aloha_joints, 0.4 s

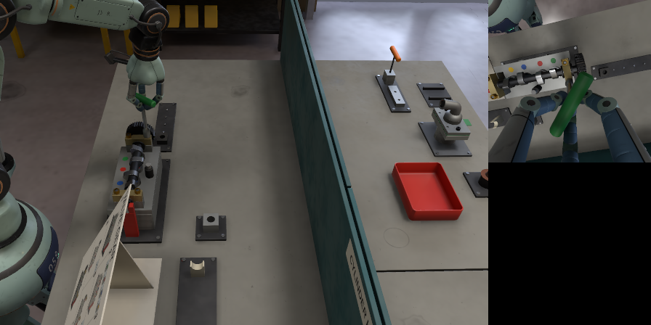R joints -36 7 102 2 71 -12, 316 256 246, -15 3 -99, 67 74 -8, 4, tips 0 -11 147, 10 6 147, -5 5 146. Torso joints 285. Base. Camera 497 -758 977, 6 73 -68, 100 -6 3
[-0.630, 0.126, 1.782, 0.036, 1.237, -0.211, 0.03, 0.000, -0.011, 0.147, 0.010, 0.006, 0.147, -0.005, 0.005, 0.146, 0.285, 0.000, 0.000, 0.000]

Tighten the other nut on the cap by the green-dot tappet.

[-0.604, 0.036, 1.901, 0.085, 1.074, 0.654, 0.00, 0.001, 0.002, 0.139, -0.002, -0.007, 0.138, -0.001, 0.001, 0.144, 0.285, 0.000, 0.000, 0.000]
